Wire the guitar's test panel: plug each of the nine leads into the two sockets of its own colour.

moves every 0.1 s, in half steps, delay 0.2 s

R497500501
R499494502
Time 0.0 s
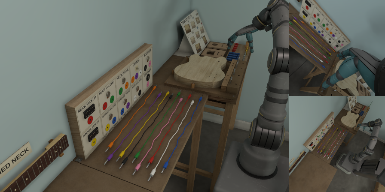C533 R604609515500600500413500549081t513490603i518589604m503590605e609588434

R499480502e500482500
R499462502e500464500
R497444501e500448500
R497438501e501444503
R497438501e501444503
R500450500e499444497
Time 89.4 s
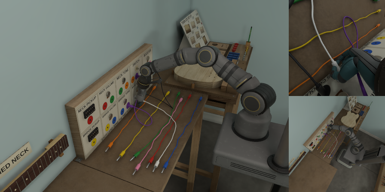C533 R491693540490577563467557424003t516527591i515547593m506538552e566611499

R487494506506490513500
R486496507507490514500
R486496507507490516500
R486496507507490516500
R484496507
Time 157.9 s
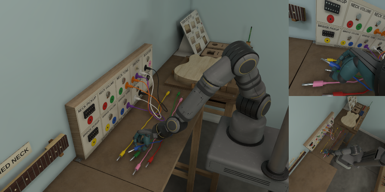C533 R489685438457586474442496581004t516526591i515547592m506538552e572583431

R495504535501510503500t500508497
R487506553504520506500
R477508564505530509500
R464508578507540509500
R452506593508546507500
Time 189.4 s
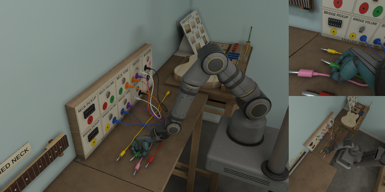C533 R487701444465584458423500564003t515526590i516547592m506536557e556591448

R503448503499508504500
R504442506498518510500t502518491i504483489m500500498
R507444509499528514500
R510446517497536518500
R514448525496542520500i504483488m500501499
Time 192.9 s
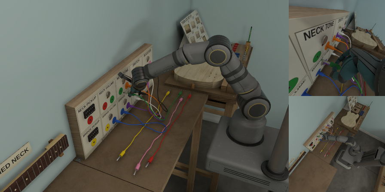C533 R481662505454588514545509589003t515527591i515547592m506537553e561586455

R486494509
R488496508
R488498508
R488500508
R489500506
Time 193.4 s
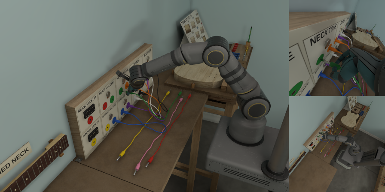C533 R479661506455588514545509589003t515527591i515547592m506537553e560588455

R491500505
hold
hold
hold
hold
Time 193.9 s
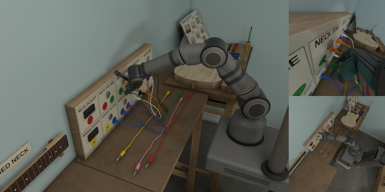C533 R477661507455588514545509589003t515527591i515547592m506537553e558589456

hold
Rt502520488i504481485
R497502501t503524484i506477481e497504492
R494504504t503525483i506477480
R490504504i506476479
R489504506500498500500t503522486i505478483m500501499
R488504508t503521487i505479484
R486502507t503523485i506478482
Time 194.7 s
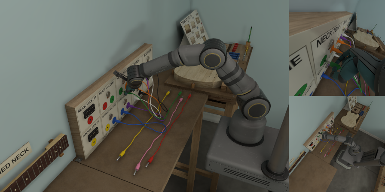C533 R476662508455588514545509589003t515527591i515547593m506537553e557590455

R486502507t503524484i506477480
R486500507t503525483i506476479
R484500509
R484502509t504525483
R481502510
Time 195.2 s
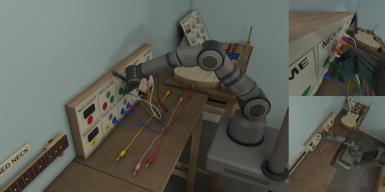C533 R474662509454588514545509589003t514527591i515547593m506538552e556592456

R481502510
R481502510
R481502510
R481502510
R481502510
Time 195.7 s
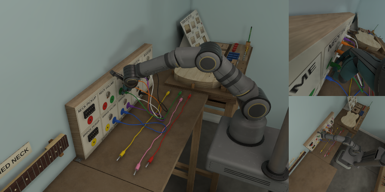C533 R472662510454588514545509589003t514527591i515547593m506538552e553594457

R481502510
hold
hold
hold
hold
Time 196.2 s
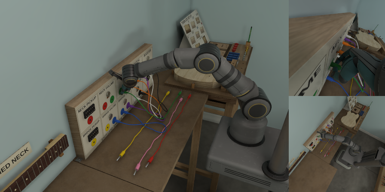C533 R471662510455588514545509589003t512528590i515547593m506538552e553595458

R492502503t503515492i503485490
R500504500t500501499i500498499
R502502501t500499500i500501500
Rt500498500i500501500
R504494500t500498500i500501500
R506486500t500497500i500502500
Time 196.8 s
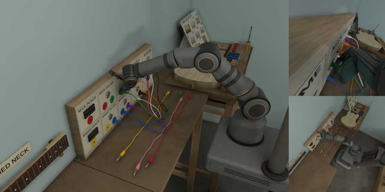C533 R471662510454588514545509589005t512526590i515549593m506538552e553594457

R512474498t501492501i499510499m500499503
R519464497t500488500i498515498m500498506
R523462496501498498500t501489500m500499507
R527464498503494497500t501495499m500499506
R529472503506486496500t501499500m499500505
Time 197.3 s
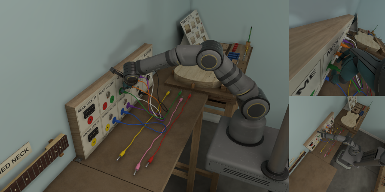C533 R473657509454588514544509589022t512515591i514562591m506537557e557591457

R535480510507480492500
R551488524511472487500
R566496539515466484500m500500501
R585506556517462483500
R599516565516460481500
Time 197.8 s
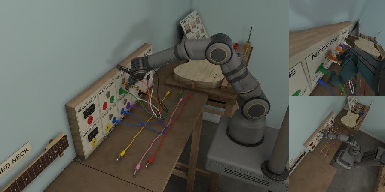C533 R480653511457589513533502594024t513514590i513565591m505536562e563586456

R609524572518462477500
R611530572517464474500
R610536570518468471500
R605540566516468470500
R599542561518470466500
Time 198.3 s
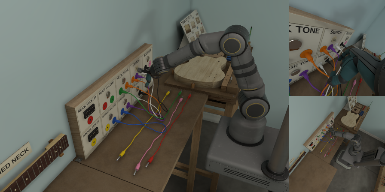C533 R503658526469594515504486599024t513514591i513565591m505536562e577578458

R592542556516470465500e505498504
R583542550515472463500
R576540547513472462500
R570540547513472462500
R564538549513470462500
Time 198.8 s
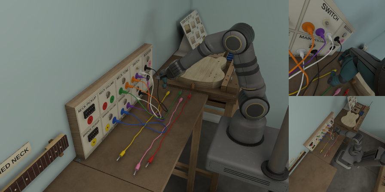C533 R520666537486597521481477595024t513514591i513565591m505536562e579578459

R559536552510470463500
R554534554510470463500
R551534557510468465500
R548532558510466465500
R544530558509466467500
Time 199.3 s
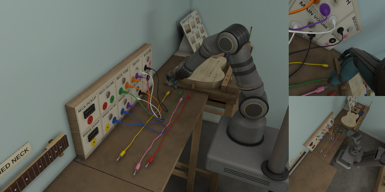C533 R535674548508595529453478586024t513514591i513565591m505536562e575580465

R542528558509464467500
R536528555508462469500
R533528552507462471500
R529526546507460473500
R525526540509460473500
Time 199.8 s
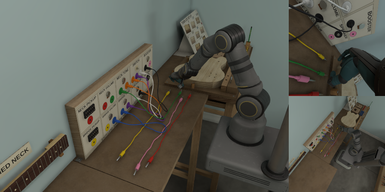C533 R543679559520591537432486572024t513514591i513565591m505536562e576583474

R518526531508460475500
R513526522508464480500
R507522514507470483500
R505520509505476487500
R502522505504484491500
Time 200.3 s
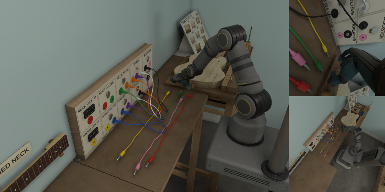C533 R547685567524584549413497549024t513514591i513565591m505536562e582586486

R501526503502490494500
R500520500
hold
R500504500
hold
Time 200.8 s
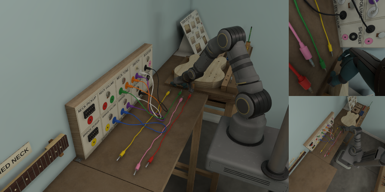C533 R548689567524582552409500542024t513514591i513565591m505536562e583588489

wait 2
R499514502t501505500i501495500
R499530502500502500500
R499548504
R499556502500504500500i500495500
R499550502i500495500
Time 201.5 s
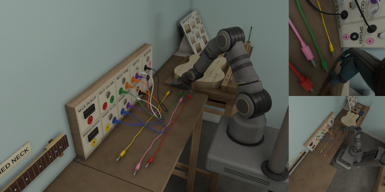C533 R548692567524582552409500542019t514518591i514561591m505536562e581591491

R499538502t500501500
R500524500t500503500i500495500
Rt500504500i500495500
R500504500t500504500
Rt500504500i500495500
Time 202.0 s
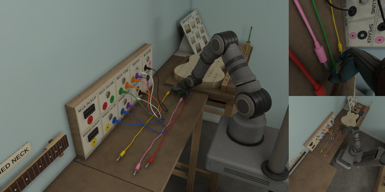C533 R548700568525582552410500544013t514520591i515555591m505536562e578595494

Rt500503500i500495500
Rt501503500i501495500
Rt501503500i501495500
Rt500502499i500497499
Rt500508496i501492495m500500498
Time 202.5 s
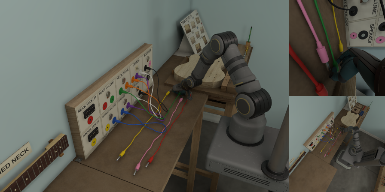C533 R548700568525582552410500544005t515525591i515549592m505536562e578595494

Rt502514492i503487491m500500497
Rt502516492i503486490
R500496500t502518491i504484489m500500497
R498474499m500500497
R497448497498500499500
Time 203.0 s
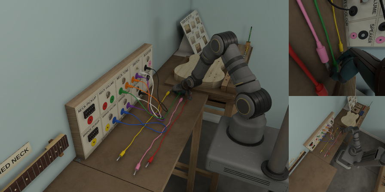C533 R548700568525582552410500544004t515526590i515548592m505536560e578595494

R490432487493494495500m500500497
R482428476487486490500
R468430455482476486500
R457436435476468484500m500500498
R449442413476462484500
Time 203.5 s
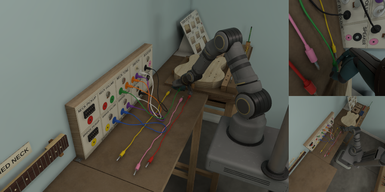C533 R546690565525583549408504540004t515526591i515548592m505536556e583588488

R448450398476458484500
R450458383479454487500m500501499
R453466374480452490500
R459474365483452493500
R466480359485452494500
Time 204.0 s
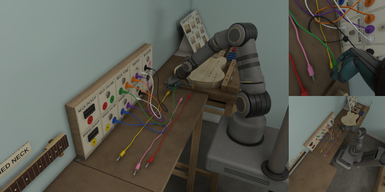C533 R536680546522588542402519512004t515526591i515548592m505537554e594581482

R471484357489452496500
R473486356488450497500
R473488356489450500500
R473488358491450501500e524488471
R467486360490450503500e520494482
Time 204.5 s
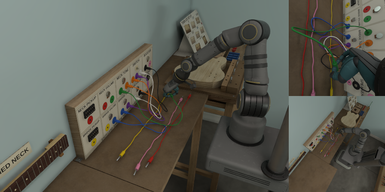C533 R530676520513590541404522481004t515526591i515548592m505537553e599578476

R458484367491450505500
R445480379491448507500
R432476395493448508500
R412472418493450512500
R395468439495450513500
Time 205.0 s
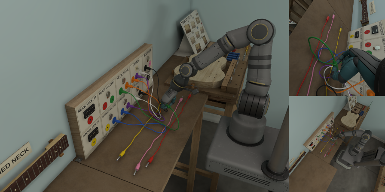C533 R521673491496593537419518445004t515526591i515548592m505537553e603577474

R379466463495454517500
R371464483494456519500
R367466503496458522500
R370468517497460525500
R385478525500464526500
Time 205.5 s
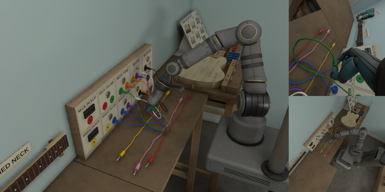C533 R500666480477592530438510422004t515526591i515548592m505537553e594583485

R403484528501470524500
R420492528502478518500
R434494525
R456498519
hold
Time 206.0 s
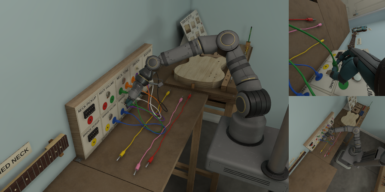C533 R476661485456587521459501409004t515526591i515548592m505537553e579600499

R491498505501500503500
hold
R500498500
hold
hold
